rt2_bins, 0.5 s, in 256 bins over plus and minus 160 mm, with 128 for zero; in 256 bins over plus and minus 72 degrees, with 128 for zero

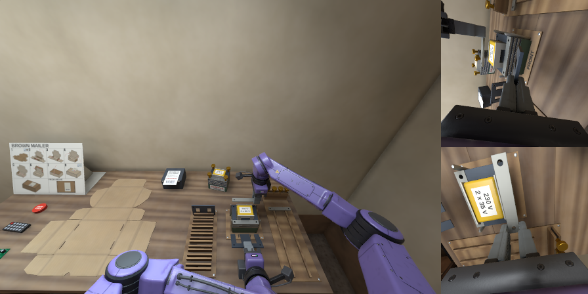R 554 -250 976, 0 0 -100, 99 -17 0, 19. L 369 -151 966, 83 -14 -55, -54 9 -84, 6. Base. Camera 138 -15 1565, 82 -13 -56, -16 -99 0

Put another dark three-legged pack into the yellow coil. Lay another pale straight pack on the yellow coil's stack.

0 128 128 128 128 128 128 255 141 121 110 122 93 129 255 128 128 128
